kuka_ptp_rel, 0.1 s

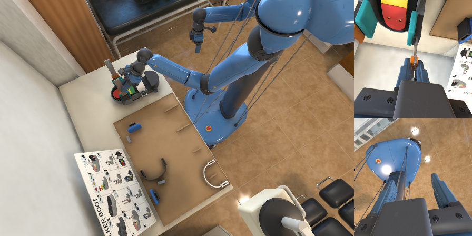R joints 1 -46 140 0 -94 0, 165 -216 104, 0 0 -100, 0 -100 0, 72. L joints -29 16 94 -31 -79 -136, 616 49 193, 66 22 -72, -31 95 0, 13. Torso joints 755. Base. Camera 421 591 1121, -5 -34 -94, -98 18 -1

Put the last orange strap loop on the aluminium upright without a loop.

R: PTP_REL {A1 -0.05, A2 -0.01, A3 0.01, A4 0.00, A5 0.01, A6 0.05}
L: PTP_REL {A1 -0.03, A2 -0.33, A3 -1.41, A4 -0.24, A5 1.48, A6 0.97}
L: GRIP(0.0)
